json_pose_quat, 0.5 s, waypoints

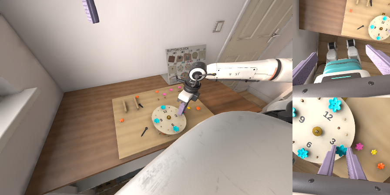R 294 -428 85, 0 -1 -100, 18 -98 1, 27. L 340 -30 531, 0 0 -100, 0 -100 0, 128. Base. Camera 136 -49 541, 57 -43 -70, -60 -80 0
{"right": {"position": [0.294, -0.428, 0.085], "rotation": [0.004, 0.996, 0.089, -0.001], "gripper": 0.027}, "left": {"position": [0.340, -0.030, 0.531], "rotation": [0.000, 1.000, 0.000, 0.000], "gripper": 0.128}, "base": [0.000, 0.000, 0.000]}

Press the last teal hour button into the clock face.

{"right": {"position": [0.295, -0.428, 0.080], "rotation": [0.002, 0.995, 0.096, 0.000], "gripper": 0.018}}
